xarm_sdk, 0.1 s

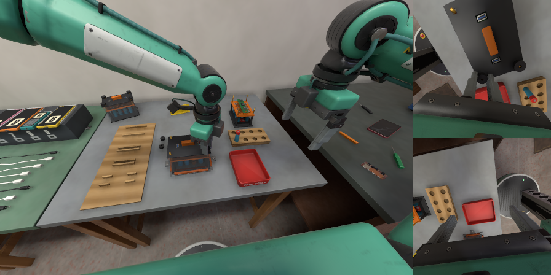R 372 -297 215, -1 0 -100, -100 0 1, 110. L 426 -57 116, 0 0 -100, 85 -52 0, 22. Base. Head -8 45. Camera 135 -14 457, 70 -10 -71, -14 -99 0
right.set_servo_cartesian([372.1, -296.7, 215.0, 179.7, -0.2, -90.0])
right.set_gripper_position(850)
left.set_servo_cartesian([426.3, -57.0, 116.2, 179.9, 0.1, 58.4])
left.set_gripper_position(169)
base.move(0.0, 0.0, 0.0)
head.move(-8.3, 44.7)

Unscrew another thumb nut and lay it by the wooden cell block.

right.set_servo_cartesian([371.9, -296.9, 215.0, 179.7, -0.2, -90.0])
left.set_servo_cartesian([426.6, -56.9, 116.4, 179.9, 0.1, 58.4])
left.set_gripper_position(271)
base.move(0.2, 0.1, 0.0)
head.move(-8.1, 44.6)
